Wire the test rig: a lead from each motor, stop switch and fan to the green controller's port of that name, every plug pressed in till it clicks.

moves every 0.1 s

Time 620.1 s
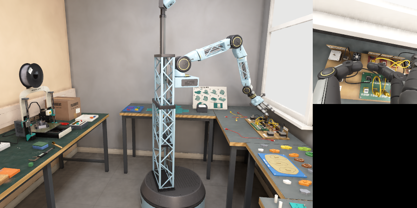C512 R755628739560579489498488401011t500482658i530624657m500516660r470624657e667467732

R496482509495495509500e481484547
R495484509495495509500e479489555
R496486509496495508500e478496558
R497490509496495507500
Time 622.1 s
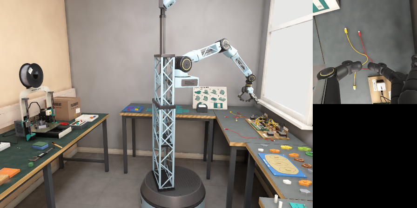C512 R737619816499595531595511469013t500481658i530624657m500517660r470625656e656475770

R494527537519495487500
R495527530517497488500
R497525523515498489500
R498524518513499490500e529531446
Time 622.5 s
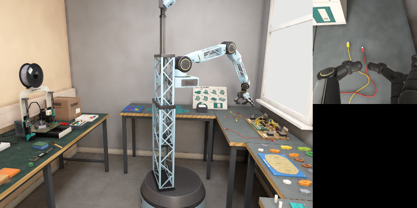C512 R735630831511585552598501478013t500481658i530624657m500517660r470625656e666482754

R499522515511500491500e527537443
R498521513510501492500
R499520511509501493500
R500518509508501494500
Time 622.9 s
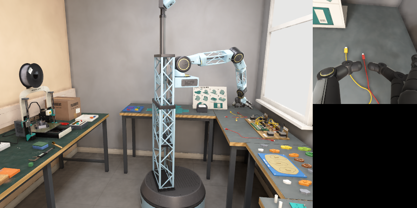C512 R733640837520575563597493478013t500481658i530624657m500517660r470625656e676500732

R501516508507500495500
R502516506506501495500
R503519503505501496500
R502520500504501497500
